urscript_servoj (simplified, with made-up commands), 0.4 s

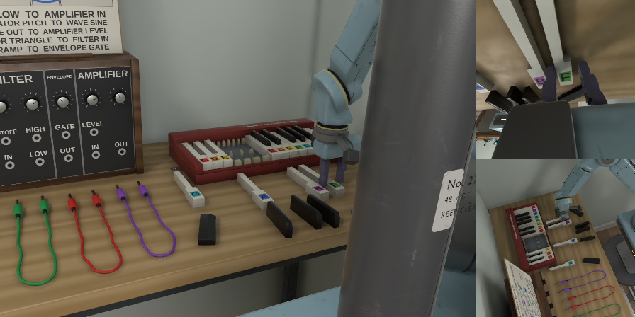R joints 38 41 20 114 -36 34 -9, 487 -185 27, 0 0 -100, 3 -100 0, 31. Torso joints 494. Camera -220 361 415, 84 -41 -37, -42 -91 4
servoj([0.6682, 0.7234, 0.3467, 1.9936, -0.6274, 0.5847, -0.1555])
rq_move(144)
set_torso([0.494])

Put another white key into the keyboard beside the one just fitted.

servoj([0.6726, 0.7250, 0.3525, 1.9875, -0.6242, 0.5998, -0.1671])
rq_move(254)
